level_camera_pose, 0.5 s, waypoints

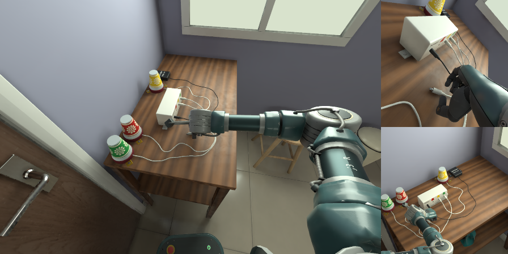R 13 565 416, 1 100 0, -3 0 100, 13, tips 17 28 106, 17 67 108, 6 44 74, -10 40 66, -22 39 59. Camera 585, 0 79 62, 100 0 0
R503641354501600500497500600013t500500500i500500500m500500500r500500500l500500500

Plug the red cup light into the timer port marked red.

R503648355501600500474500597014
